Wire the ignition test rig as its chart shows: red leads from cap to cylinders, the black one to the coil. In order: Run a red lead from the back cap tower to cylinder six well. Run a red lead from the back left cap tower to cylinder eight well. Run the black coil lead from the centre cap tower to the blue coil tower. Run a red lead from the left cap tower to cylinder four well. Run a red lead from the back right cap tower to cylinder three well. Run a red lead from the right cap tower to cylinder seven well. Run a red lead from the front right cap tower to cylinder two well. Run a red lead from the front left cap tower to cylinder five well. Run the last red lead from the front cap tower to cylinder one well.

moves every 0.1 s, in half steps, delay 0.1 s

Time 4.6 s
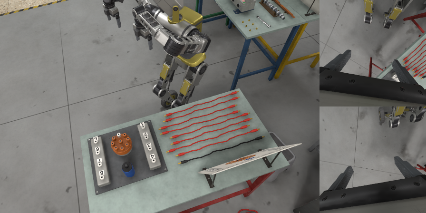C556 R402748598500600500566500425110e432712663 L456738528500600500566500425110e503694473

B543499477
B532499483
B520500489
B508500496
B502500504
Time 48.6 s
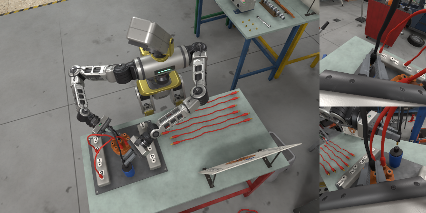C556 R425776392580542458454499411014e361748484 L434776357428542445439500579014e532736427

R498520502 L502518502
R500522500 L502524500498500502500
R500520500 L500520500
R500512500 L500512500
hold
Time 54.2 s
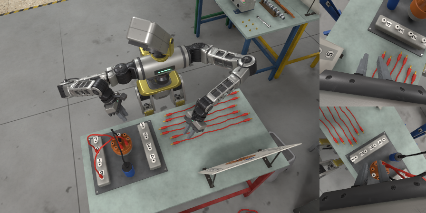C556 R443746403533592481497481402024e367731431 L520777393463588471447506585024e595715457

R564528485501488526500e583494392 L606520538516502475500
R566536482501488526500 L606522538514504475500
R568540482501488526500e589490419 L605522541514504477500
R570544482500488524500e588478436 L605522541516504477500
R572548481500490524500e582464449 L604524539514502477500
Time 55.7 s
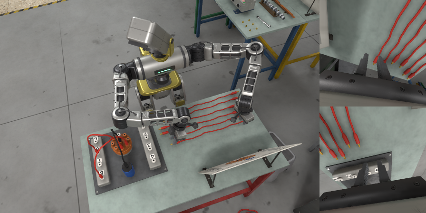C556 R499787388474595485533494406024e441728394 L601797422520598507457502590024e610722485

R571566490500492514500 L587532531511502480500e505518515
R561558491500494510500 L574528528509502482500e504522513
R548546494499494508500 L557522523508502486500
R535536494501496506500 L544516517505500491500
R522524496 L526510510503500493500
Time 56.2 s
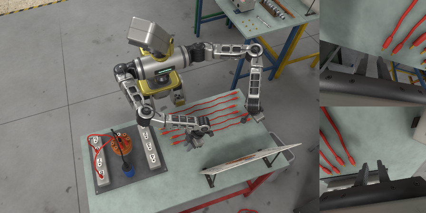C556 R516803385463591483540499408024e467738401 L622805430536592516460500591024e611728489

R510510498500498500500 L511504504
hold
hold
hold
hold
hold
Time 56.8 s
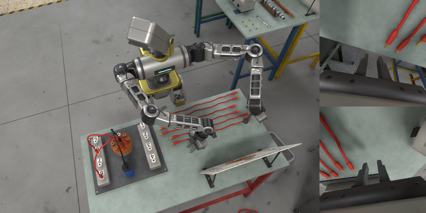C556 R519806385462591483541500409024e471740404 L626806432538591517460500592024e611729489

R500500498
hold
hold
hold
B495500496
B483500487
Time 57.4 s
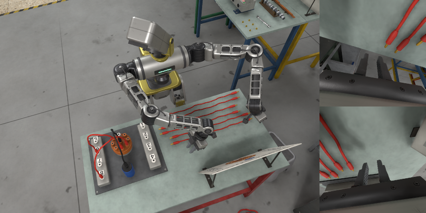C556 R519806384462591483541500409024e471740404 L626806431538591517460500592024e611729489

B468501475
L496496503 B458501467
R498498502 L498498500 B458501467
B467501474
B484501487
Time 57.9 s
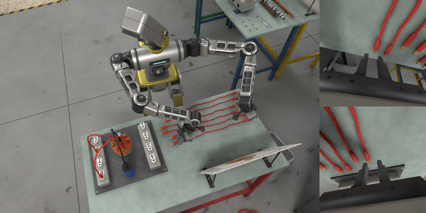C556 R503806399460591486532500405024e458740421 L613806435540591513469500595024e606729493

R504502497 L502504500
hold
hold
hold
hold
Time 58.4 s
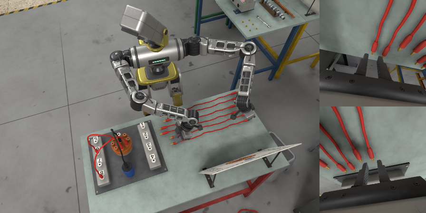C556 R501806400460591487530500405024e455740425 L612806435540591512470500595024e604729494

hold
R500516500 L500516500
R500532502 L500532500
R500540502 L500540500
R500540502 L498540500
R500534502 L498534500
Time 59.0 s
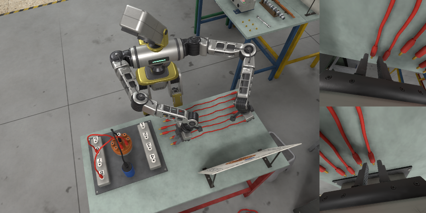C556 R501813401460591487530500405024e457744427 L612813435540591512470500595024e604732492

R500526500500500500500 L500524500
R500512498 L500512500
R500504500 L500504500
hold
R500500500500500500476 L500500500500500500476
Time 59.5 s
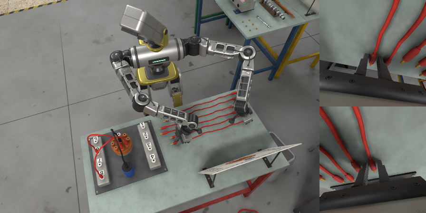C556 R501817401460591487530500405024e457746427 L612817435540591512470500595024e603733490

hold
hold
hold
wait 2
R500482500503500493500 L498484500499500506500
R500466500505500485500 L496468499497500515500
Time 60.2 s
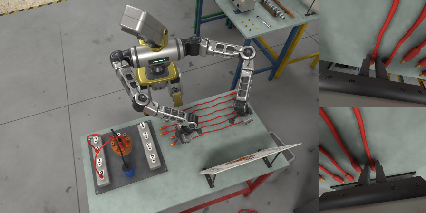C556 R501817401460591487530500405014e456745426 L612817435540591512470500595014e604732491

R498464500506500479500 L493462497492500522500
R496470501510502474500 L489466496490500526500
R496468499511502470500 L483468495491500532500
R491466495512500465500 L476468492490500534500
R485468497512500463500 L465468488488500535500
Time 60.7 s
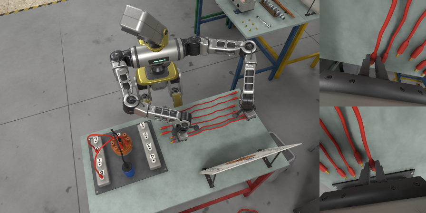C556 R501809401479598493530500404014e443741421 L610809435520598507470500595014e606731499

R477468494512502463500 L453468484488498537500
R467468498508506464500 L435464477488496535500
R457468499504510467500 L419460467487494531500
R450468505501516471500 L406458462486492525500e498490488
R448470507497520474500 L401460458486490523500e497488484
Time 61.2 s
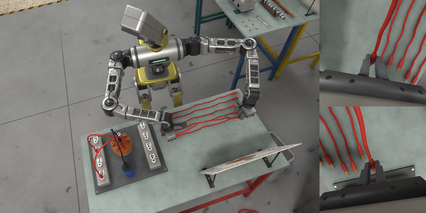C556 R493800400513599500526497403014e417741419 L595799429488599495468501595014e607731503

R448472507496520474500 L399464457486490523500e495486481
R448476507496520474500 L399468457485488521500e494490475
R449478509497522474500 L399470455485488521500
R451478509497522474500 L397474455486490523500
R451482509496520474500 L397480455486490523500
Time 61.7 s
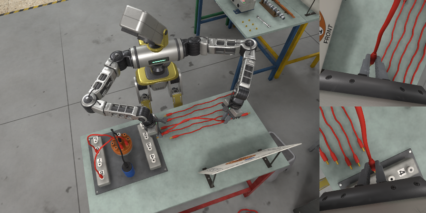C556 R478792403539592491502489401014e385742430 L564789417468592479457506590014e605728495

R449482509496520474500 L397480455486488523500
R449480509496522474500 L397482455486488523500
R449480509496522474500 L397486455485488521500
R448480507496520474500 L396490453485488521500e477494447
R446482505497520474500 L396492453486488523500
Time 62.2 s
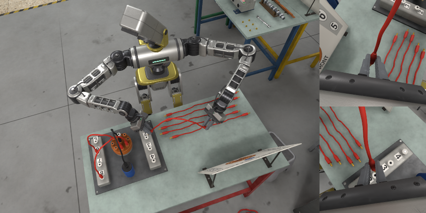C556 R465787405555581478481486403014e368742444 L539784406455582465447507584014e601728485

R444480504497520474500 L398494453484488523500
R442476504496520474500 L398496453483488521500
R440474502496522474500 L399500455485488521500
R435472499496520474500 L399500455485488521500
R430468496496520474500 L399502455483488521500
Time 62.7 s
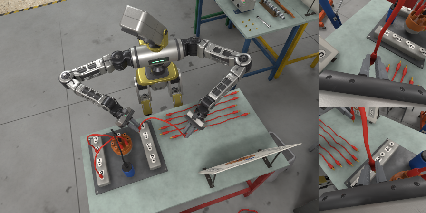C556 R450781406567564463460490409014e354737468 L510783393444566450436505577014e592728469

R426466495496520474500 L398504453484488523500
R423464489496520474500 L402508450486488523500
R430464482496518476500 L408510449485488519500
R463482476497514482500 L422518449488490514500e429578468
R499504472498508490500 L438526450493494507500
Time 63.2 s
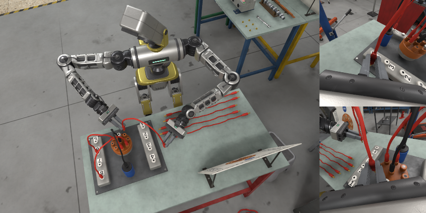C556 R430771404572546448442498419014e350730490 L482785381438547437429501570014e576749456

R523520470 L455528453496496503500
R532524472 L469528461
R529520479 L478522469
R522512484 L486516480
R511506492 L494508489
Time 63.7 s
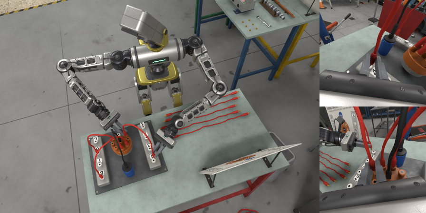C556 R434775397572543445439500421014e350732481 L470791371438542434427499568014e561757450

hold
hold
hold
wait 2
L502500498
hold
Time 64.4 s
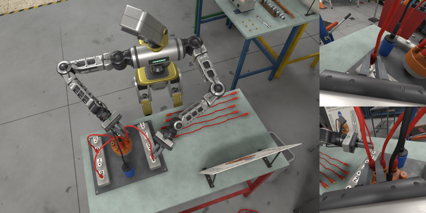C556 R435776396572543445439500421014e351733479 L469792369439542433426500568014e559757449

R502500500
hold
hold
R500510500500500498500 L500510502
R500520500497500496500 L500520502498500500500
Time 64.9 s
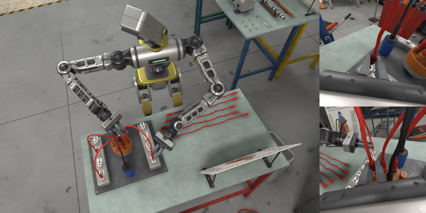C556 R435776395572543445439500421014e351733479 L469792369439542433426500568014e559757449

R500522500 L500522502
R498518500500500500500 L500518502
R498512500 L500512500
hold
hold
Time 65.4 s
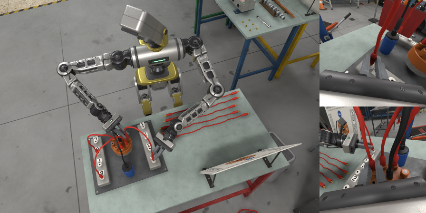C556 R435780396572541444439500421014e351734478 L469796369438541433427500568014e559761450

R500516500 L500516500
R500526500 L500528500
R500534500 L500536500
R500534500 L500534502
R500534500 L500536500
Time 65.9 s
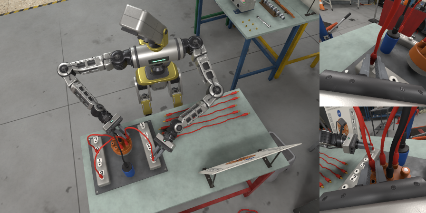C556 R435782396572540443439499421014e351734477 L469798370438540432427501568014e558763451

hold
hold
hold
R498512500 L500514500
R498502500 L500502500
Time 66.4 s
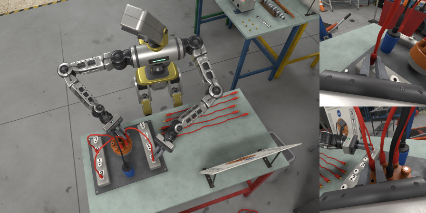C556 R435783396572539443439499421014e351735477 L469799370438539432427501568014e558765452

R498500500 L500500500
hold
hold
R498500502500500500510 L500500502502500500510
R498500502500500500507 L500500502500500500507
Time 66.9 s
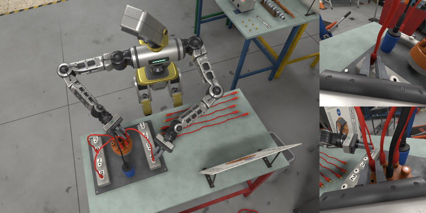C556 R435783395572541444439500421014e351735477 L469799369438541433426500568016e558763451

hold
hold
R498500500 L502498502
R489496508 L510494508502500500500
R478488516500500502500 L520488519
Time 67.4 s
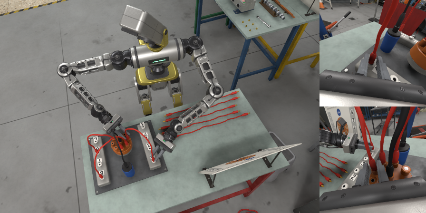C556 R435783396572541444439500421021e351734477 L469799370438541433426500568021e558764451

R470468524 L527470528
R464450529502500502503e493482562 L534452535502500498503
R471436530503496506500 L546440541503502493500
R483438529502494514500 L559442547506504491500e570424518
R504458524504488522500 L571462544510506486500e567410521
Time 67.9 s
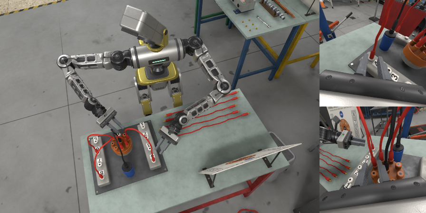C556 R427773402572543445440499420024e350730490 L478789378439544434427501568024e570758455

R521480517505486530500 L578486539513506481500
R531494513506484532500 L580500537514508477500
R535496514506484532500 L582500538516508477500
R537498514506484533500 L582500540516508477500
R539500513506486533500 L583502542516508477500
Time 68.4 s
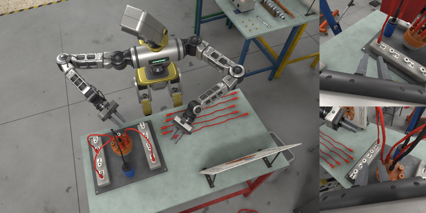C556 R432767407564564457452489413024e350727486 L498784389445560443431505572024e586736462

R541504513506486532500 L583504542516508475500
R541506515506486532500 L585502544518508475500
R543508515506484533500 L587504544518508475500e528472544
R545510514506484533500 L587504546518508475500e526476544
R547514512506486533500 L588506548518508475500e524482545
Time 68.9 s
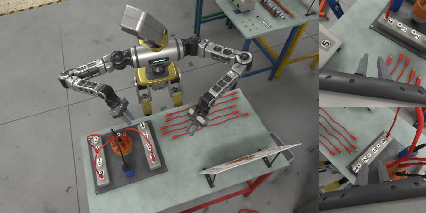C556 R444768411546583469470482406024e356738462 L521784400457579456438509578024e595727474

R549518514504486534500 L590506547518508473500
R553522513504484534500e585508406 L591508547518508473500
R555524511506484533500 L592510549518508473500
R556528508506484533500 L594514550519508472500
R558532508506484533500 L596516552521508470500
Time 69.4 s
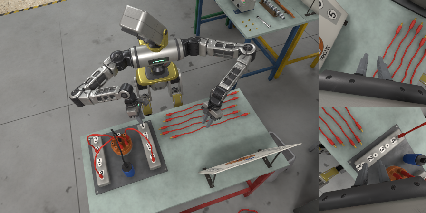C556 R457773414522595478490480403024e378743435 L545786413475593472447511584024e601724486

R562536507506484532500e604484445 L599518554521510470500e512496534
R564540505506486532500e602466454 L601520553519510470500e510496533
R563544501506486532500e603454464 L602524551519508470500
R563548499505486530500e605462473 L602526551521508468500
R564552495505486528500e613486484 L600530549521508468500
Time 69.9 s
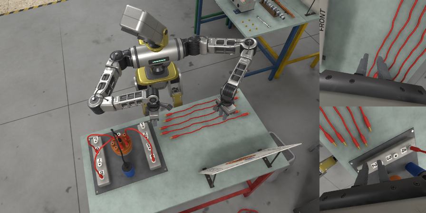C556 R474783415494599485509486401024e406737421 L572791427500600490457509590024e604724496

R564554495505486528500e614490492 L598534550519508470500
R564556493505486528500e612496503 L598538548519510470500
R563558489504486526500 L595540546519508472500
R557554488503488520500 L584536538516506475500
R547546490503492516500 L568532531513506480500
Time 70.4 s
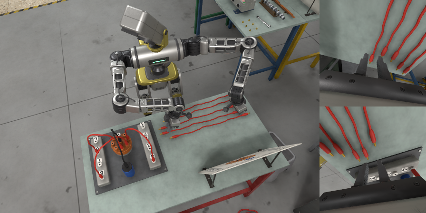C556 R492798413469594488524496403024e437736419 L598800440527596507466503594024e606728502

R535534492500494512500 L551524524509506484500
R523524494501494508500 L537516516506504489500
R512514498501496504500 L520508509503502493500
L505502503502500498500
hold
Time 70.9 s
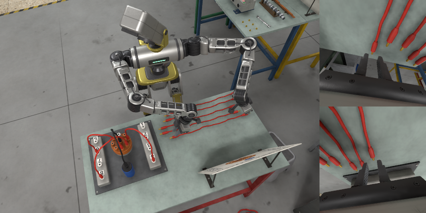C556 R500806411460591488530500405024e452741424 L611806446540591513470500595024e607730504

hold
hold
hold
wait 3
R502516498 L498516498
R502532498 L498534498
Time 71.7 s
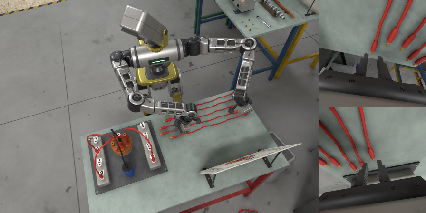C556 R500806411460591487530500405024e452741424 L611806446540591513470500595024e607730503

R502540500500502502500 L500542498
R500540500 L502538500e500518490
R500532500 L500532500e501520496
R500524500 L500526500e502512498
R500514500 Le502506498
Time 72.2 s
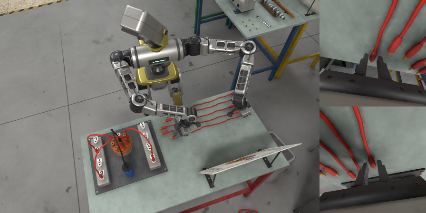C556 R500816411459590488529500404024e454746426 L611816446540591513470500595024e606734500

L500504500
hold
hold
R500500500500500500476 L500500500500500500476
hold
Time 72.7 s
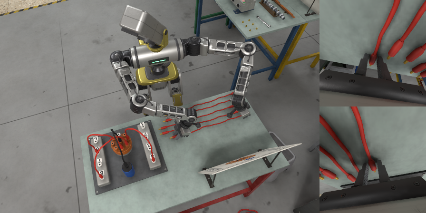C556 R500817411459591488529500404017e454747426 L611818445540591513470500595014e606734500

hold
hold
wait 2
R502482500503500493500 L498482500497500507500
R502466500505500485500 L496466499495500515500
R498462498506500477500 L491462497492500522500
